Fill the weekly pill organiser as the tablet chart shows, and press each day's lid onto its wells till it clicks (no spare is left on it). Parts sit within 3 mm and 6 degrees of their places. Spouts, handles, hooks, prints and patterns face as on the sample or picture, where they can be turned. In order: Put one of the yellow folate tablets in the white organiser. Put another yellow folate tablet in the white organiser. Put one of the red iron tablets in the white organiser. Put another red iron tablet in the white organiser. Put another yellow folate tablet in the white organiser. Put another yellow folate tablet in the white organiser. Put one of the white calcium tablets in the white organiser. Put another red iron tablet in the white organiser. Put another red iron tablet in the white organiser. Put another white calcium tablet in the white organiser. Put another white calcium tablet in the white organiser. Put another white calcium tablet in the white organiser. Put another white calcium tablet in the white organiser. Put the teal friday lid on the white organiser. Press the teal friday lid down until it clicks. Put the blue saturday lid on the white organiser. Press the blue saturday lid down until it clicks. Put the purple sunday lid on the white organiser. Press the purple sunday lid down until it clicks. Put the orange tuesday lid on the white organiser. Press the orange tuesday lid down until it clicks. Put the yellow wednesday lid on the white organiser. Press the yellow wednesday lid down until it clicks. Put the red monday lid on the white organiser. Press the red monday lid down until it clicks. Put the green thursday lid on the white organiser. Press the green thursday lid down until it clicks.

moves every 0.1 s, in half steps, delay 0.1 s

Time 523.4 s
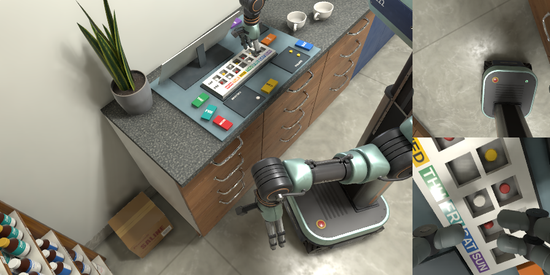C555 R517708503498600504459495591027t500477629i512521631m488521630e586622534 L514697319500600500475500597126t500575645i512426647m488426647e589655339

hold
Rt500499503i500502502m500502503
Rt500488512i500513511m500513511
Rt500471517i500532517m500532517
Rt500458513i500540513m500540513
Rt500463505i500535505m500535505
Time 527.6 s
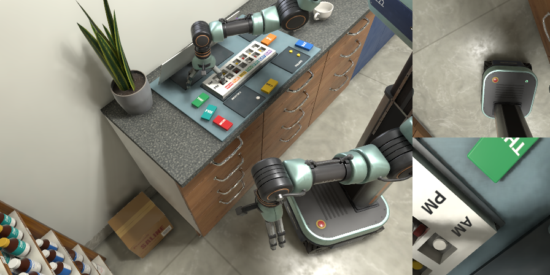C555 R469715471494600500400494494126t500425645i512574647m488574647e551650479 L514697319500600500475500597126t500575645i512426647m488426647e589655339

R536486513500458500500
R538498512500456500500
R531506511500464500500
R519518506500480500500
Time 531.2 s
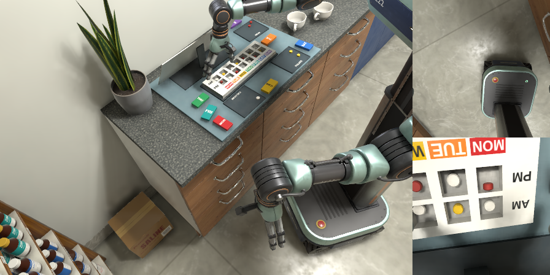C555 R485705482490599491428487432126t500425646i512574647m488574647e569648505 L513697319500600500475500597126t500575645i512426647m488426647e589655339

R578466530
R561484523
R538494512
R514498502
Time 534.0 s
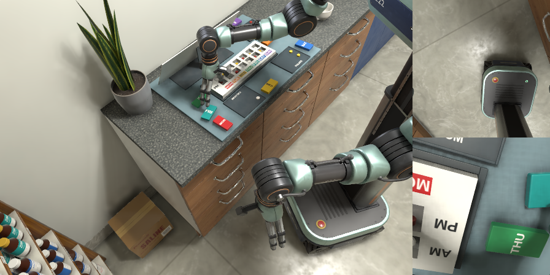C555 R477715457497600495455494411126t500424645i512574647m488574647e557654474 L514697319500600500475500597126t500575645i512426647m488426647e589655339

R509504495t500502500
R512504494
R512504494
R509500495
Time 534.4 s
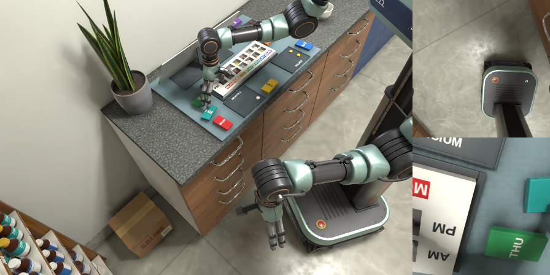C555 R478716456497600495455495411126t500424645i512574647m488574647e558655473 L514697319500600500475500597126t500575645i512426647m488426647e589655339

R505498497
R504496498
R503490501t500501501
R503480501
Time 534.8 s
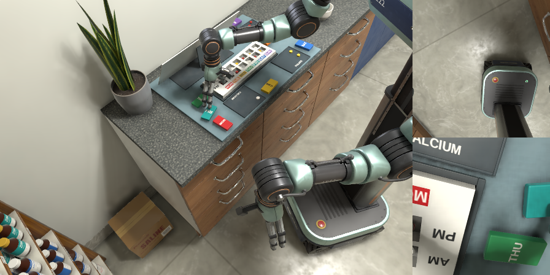C555 R479715455497600495455494411126t500425645i512574647m488574647e559655473 L514697319500600500475500597126t500575645i512426647m488426647e589655339

R506478504500496500500
R515482508500490500500t500499500
R540490522500472500500
R571494538500450500500
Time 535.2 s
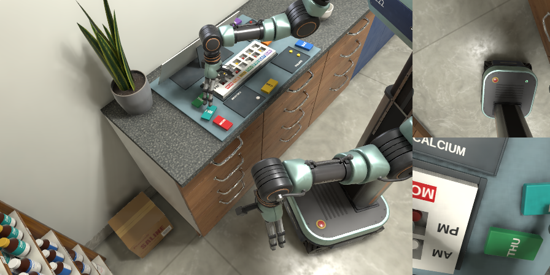C555 R480712456497600495457494410126t500425646i512574647m488574647e560655475 L514697319500600500475500597126t500575645i512426647m488426647e589655339

R595498550500432500500
R605500556500424500500
R592502548499434498500
R565504534499452498500
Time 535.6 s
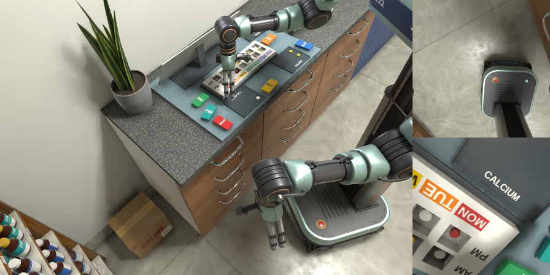C555 R497712465499600494500494400126t500424646i512574647m488574647e574657489 L514697319500600500475500597126t500575645i512426647m488426647e589655339

R536514518499474498500
R512524505500490500500
R504524498
R501514497
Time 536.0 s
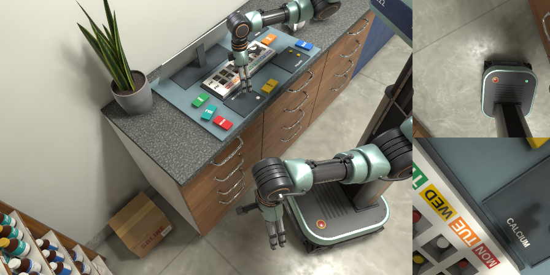C555 R506715470501600494522494403126t500424646i512574647m488574647e581656496 L514697319500600500475500597126t500575645i512426647m488426647e589655339

R503506496
R503502496t500501500
R501500497t500502500
R501498497t500503501
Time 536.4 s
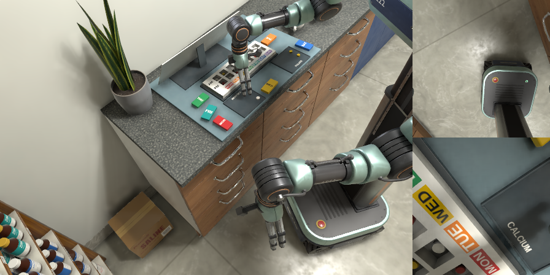C555 R505717470501600494523494403126t500423645i512574647m488574647e582656495 L514697319500600500475500597126t500575645i512426647m488426647e589655339

R502488499
R502476499t500503501
R500472509500494500500
R498478519500486500500t500499500
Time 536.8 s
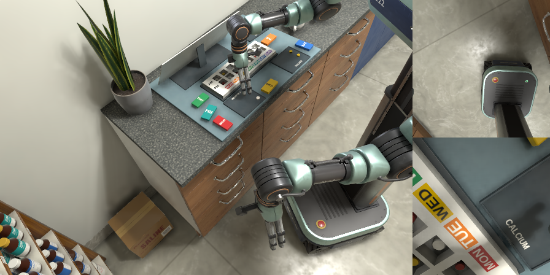C555 R505715469501600494522494403126t500425646i512574647m488574647e581656495 L513697319500600500475500597126t500575645i512426647m488426647e589655339

R498488530500480500500t500499500
R496498536500476500500
R498512528500482500500
R500522513500490500500
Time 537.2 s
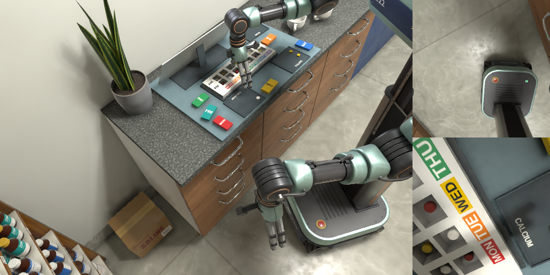C555 R504712475502600494535494406126t500425646i512574647m488574647e580653501 L514697319500600500475500597126t500575645i512426647m488426647e589655339

R502522504
R502514499
R499508498
R495502498
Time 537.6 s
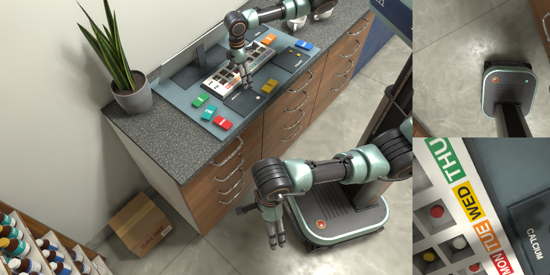C555 R504716477502600495539494408126t500425646i512574647m488574647e580653500 L514697319500600500475500597126t500575645i512426647m488426647e589655339

R491500500
R489500501
R491500500
R497496499
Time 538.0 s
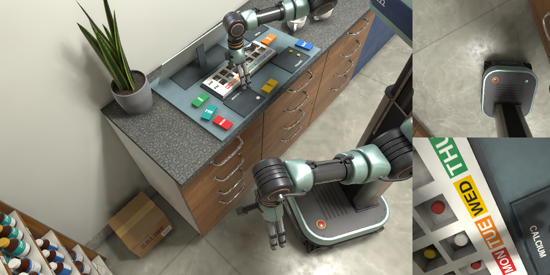C555 R502717477502600495539495408126t500424645i512574647m488574647e578654499 L514697319500600500475500597126t500575645i512426647m488426647e589655339

R502480499
R504460503498502501500
R503444510500514500500
R499436521501528497500
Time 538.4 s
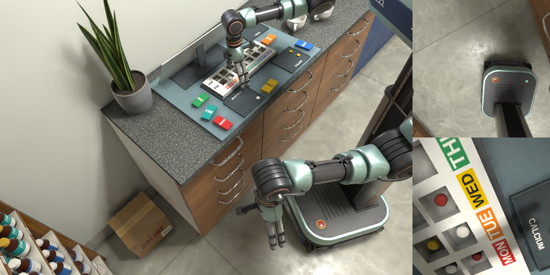C555 R502713477502600494538494408126t500425646i512574647m488574647e577653501 L514697319500600500475500597126t500575645i512426647m488426647e589655339

R496446531501544497500
R493466539501556497500
R495484534501548497500
R497494520499530498500
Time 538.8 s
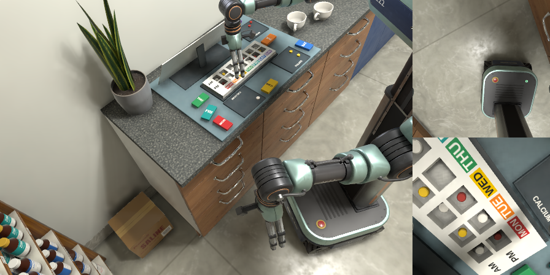C555 R501703483502600495511495401126t500425646i512574647m488574647e575646510 L514697319500600500475500597126t500575645i512426647m488426647e589655339

R500498509499514498500
R504498503500506500500
hold
hold
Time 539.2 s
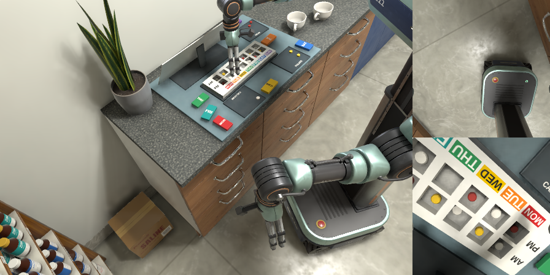C555 R500703486502600494496494400126t500425646i512574647m488574647e575644513 L514697319500600500475500597126t500575645i512426647m488426647e589655339

hold
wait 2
R501498497
hold
hold
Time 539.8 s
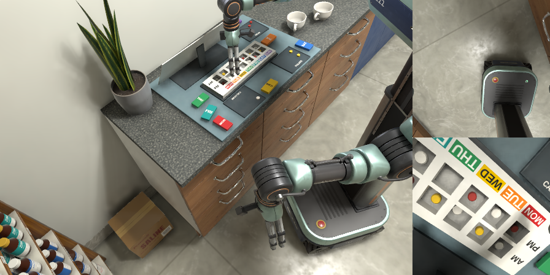C555 R500703486502600494496494400126t500425646i512574647m488574647e575644513 L514697319500600500475500597126t500575645i512426647m488426647e589655339

hold
R496500493498504501500
R487506484496512502500
R472522467493524504500
R461538455491534505500
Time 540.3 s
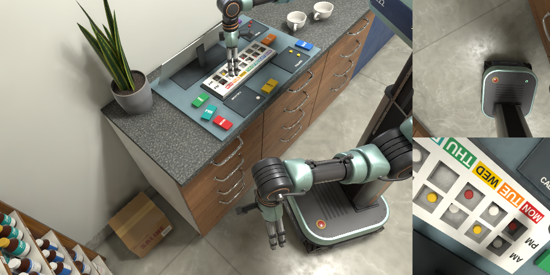C555 R498703484501600493492493401126t500425646i512574647m488574647e574645511 L514697319500600500475500597126t500575645i512426647m488426647e589655339

R462550456491532505500
R476552470495522503500
R491536487497510504500
R498518496499504503500
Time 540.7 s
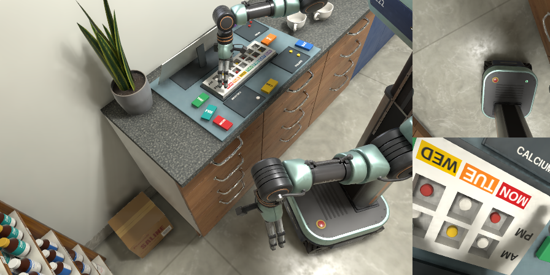C555 R491713476497599487473487405126t500425646i512574647m488574647e571652500 L513697319500600500475500597126t500575645i512426647m488426647e589655339

R499504503
R497502504
R492504502
R491506500
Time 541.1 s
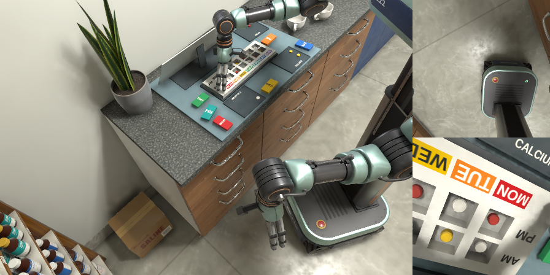C555 R490715476496599488471487405126t500424645i512574647m488574647e570652498 L514697319500600500475500597126t500575645i512426647m488426647e589655339

R496508500
R501504502
R507500501t500501500
R509498500
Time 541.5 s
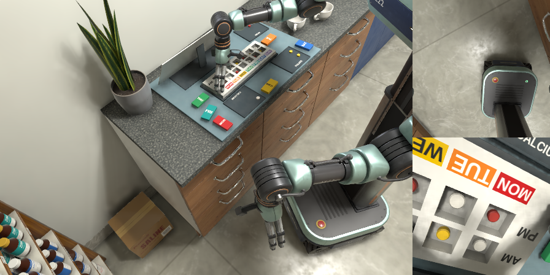C555 R488717476496599487471487405126t500425645i512574647m488574647e569652497 L513697319500600500475500597126t500575645i512426647m488426647e589655339

R506496499
R499496498
R499492498
R501486497t500499500
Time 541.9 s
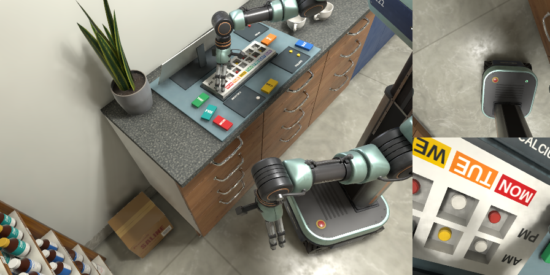C555 R488717476496599487472486405126t500426646i512574647m488574647e569652497 L514697319500600500475500597126t500575645i512426647m488426647e589655339

R504478498
R505474493500498500500
R509480473504492498500
R513488451508484498500
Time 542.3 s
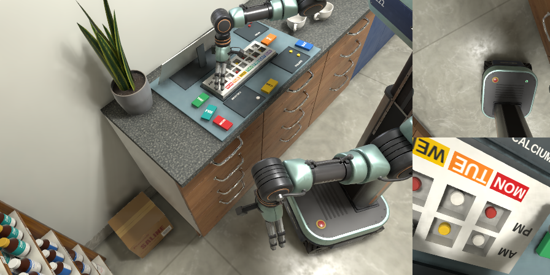C555 R489713476496599487472487405126t500425645i512574647m488574647e569652498 L514697319500600500475500597126t500575645i512426647m488426647e589655339

R516496435511478499500
R518500430511478499500
R514508448506484499500
R509518473
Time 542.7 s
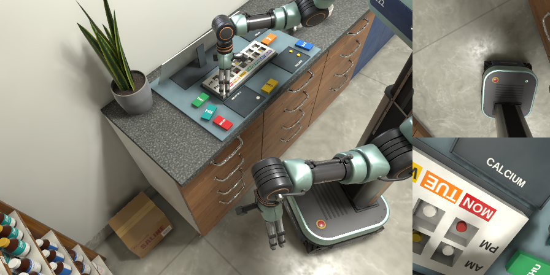C555 R491712464499600493485493401126t500425646i512574647m488574647e570657486 L514697319500600500475500597126t500575645i512426647m488426647e589655339

R504522495502498499500
R503520501
R501510502
hold
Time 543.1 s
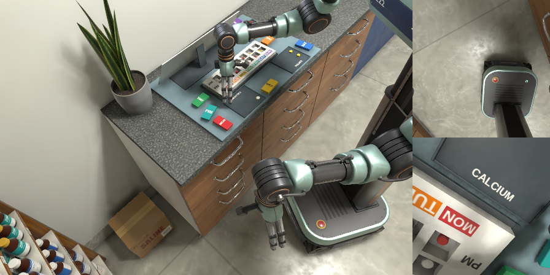C555 R492716461500600495488495401126t500425646i512574647m488574647e570658482 L514697319500600500475500597126t500575645i512426647m488426647e589655339

R501502502
R497502504t500501500
R498500505
R500496504
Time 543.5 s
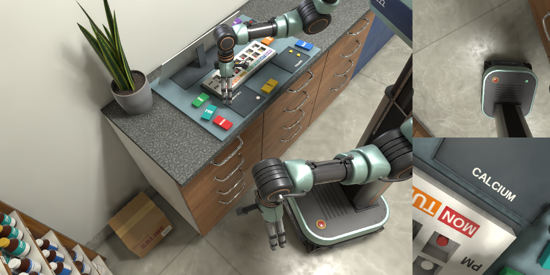C555 R492717461500600495488495401126t500424645i512574647m488574647e570658481 L514697319500600500475500597126t500575645i512426647m488426647e589655339

R503486501
R505476502498498501500
R512474510498490501500
R523480524500480500500
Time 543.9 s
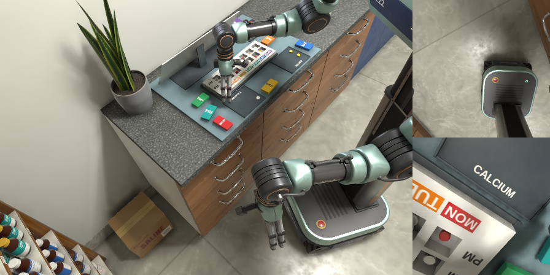C555 R492715462499600495489495401126t500425645i512574647m488574647e570658482 L514697319500600500475500597126t500575645i512426647m488426647e589655339

R546488551500458500500
R568494576500436500500
R578498586500426500500
R575498585499428498500
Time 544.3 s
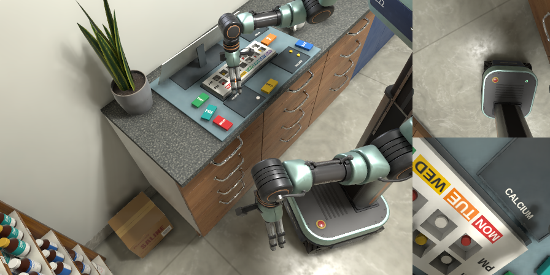C555 R500712471501600495516495401126t500425645i512574647m488574647e577655495 L514697319500600500475500597126t500575645i512426647m488426647e589655339

R556502561499448498500
R533510535499468498500
R515520512500486500500
R505524502500496500500
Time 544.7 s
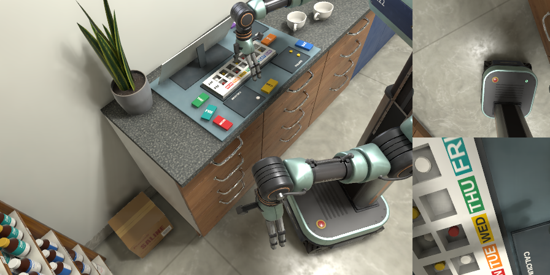C555 R512713485503600495553494415126t500425645i512574647m488574647e585647512 L514697320500600500475500597126t500575645i512426647m488426647e589655339

R504518498
R503506501
R505502504
R505502506
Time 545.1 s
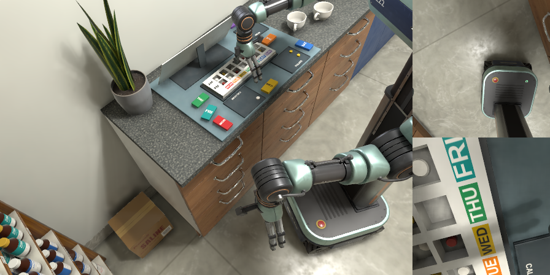C555 R512717485503600495555494416126t500425645i512574647m488574647e586647511 L514697319500600500475500597126t500575645i512426647m488426647e589655339

R505500504
R504494503
R503476501
R500456500499504498500
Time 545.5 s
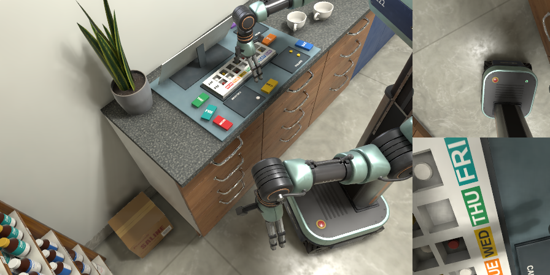C555 R512716486503600496555495417126t500425645i512574647m488574647e586647512 L514697319500600500475500597126t500575645i512426647m488426647e589655339

R491430505500518500500
R480416513502534499500
R466424522503558496500
R453444526502578495500
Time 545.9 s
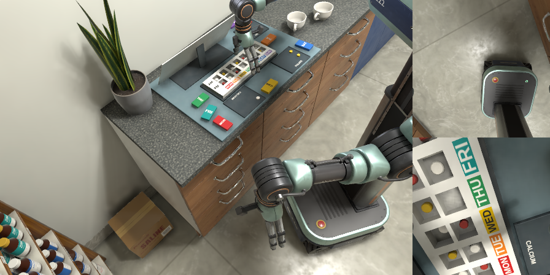C555 R510704487503600496544495410126t500425645i512574647m488574647e582640520 L514697319500600500475500597126t500575645i512426647m488426647e589655339

R447468529502586495500
R449486528503582496500
R463494521504564498500
R480496513502538499500
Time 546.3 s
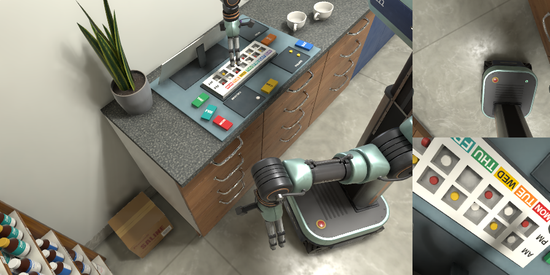C555 R500697493504600495489495401126t500425645i512574647m488574647e573637520 L513697319500600500475500597126t500575645i512426647m488426647e589655339

R494498505500518500500
R500498500
hold
hold
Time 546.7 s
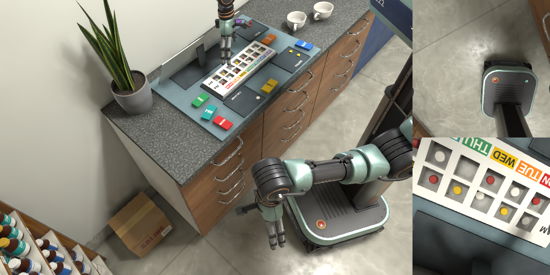C555 R497696495504600495471496405126t500425645i512574647m488574647e571637519 L514697319500600500475500597126t500575645i512426647m488426647e589655339

R511498499501494502500
R525502501501484502500
R558516504499462503500
R587534507497440504500
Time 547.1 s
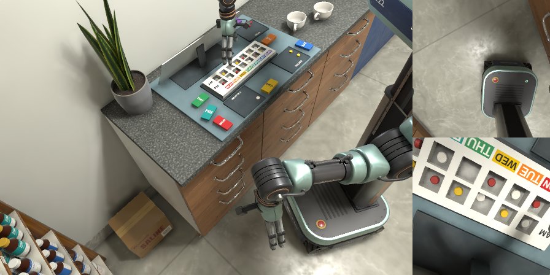C555 R498697495503600495475496403126t500425645i512574647m488574647e573636521 L513697319500600500475500597126t500575645i512426647m488426647e589655339

R607558508498426505500
R609572507498426505500
R586572506497442504500
R551560503498464501500
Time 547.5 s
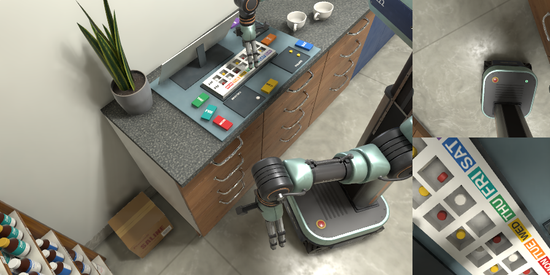C555 R518708496502600496523495403126t500425645i512574647m488574647e586627531 L514697320500600500475500597126t500575645i512426647m488426647e589655339

R525540501498482501500
R508516498
R503502505
R500502509500500500500
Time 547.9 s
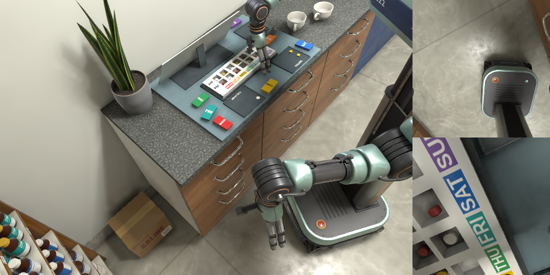C555 R524717497502600495539495408126t500425645i512574647m488574647e592630529 L514697319500600500475500597126t500575645i512426647m488426647e589655339

R500502513
R498500514
Rt500501501
R501496506
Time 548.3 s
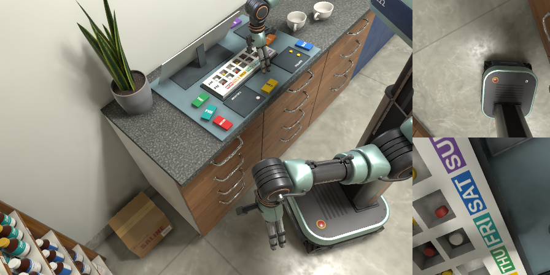C555 R524717499501600496540495408126t500426645i512574647m488574647e591628530 L514697319500600500475500597126t500575645i512426647m488426647e589655339

R503486501
R502476499499500498500
R495474491499492498500
R488478481500478500500t500499500
